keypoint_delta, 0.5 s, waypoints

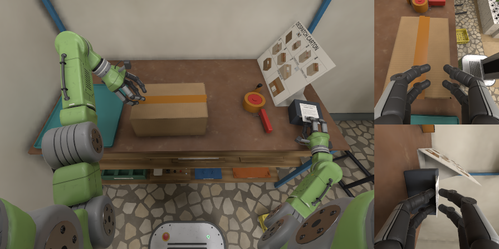R 577 651 469, 23 7 97, 1 -100 7, 5, tips 18 -10 147, 18 11 147, -18 11 147, -18 -11 147. L -188 496 482, 57 82 2, 3 0 -100, 25, tips 18 21 147, 18 -20 146, -18 -20 147, -18 20 147. Base. Head 0 55. Camera 726, 0 82 57, 100 0 0

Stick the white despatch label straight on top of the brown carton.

R499492494500499500500509500t500508498i500490497m500489496r500510497 L500500500500500496500500505t500500500i500500500m500500500r500500500 B500500500
